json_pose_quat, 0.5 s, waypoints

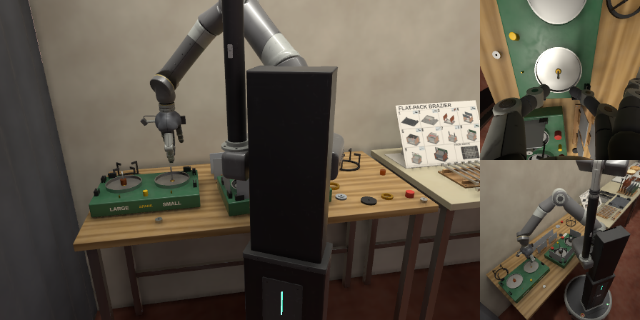R 215 550 180, 2 2 -100, 90 44 3, 37, tips 0 -31 176, 30 123 159, 0 29 178, -30 125 157. Base. Camera -921 -193 656, 87 35 -36, 36 -93 -3
{"arm": {"position": [0.215, 0.550, 0.180], "rotation": [0.004, 0.531, 0.848, 0.014], "gripper": 0.037, "thumb": [0.000, -0.031, 0.176], "index": [0.030, 0.123, 0.159], "middle": [0.000, 0.029, 0.178], "ring": [-0.030, 0.125, 0.157]}, "base": [0.000, 0.000, 0.000]}

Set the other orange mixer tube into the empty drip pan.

{"arm": {"position": [0.313, 0.383, 0.200], "rotation": [0.007, 0.527, 0.850, 0.010], "index": [0.030, 0.126, 0.156], "ring": [-0.030, 0.124, 0.158]}}
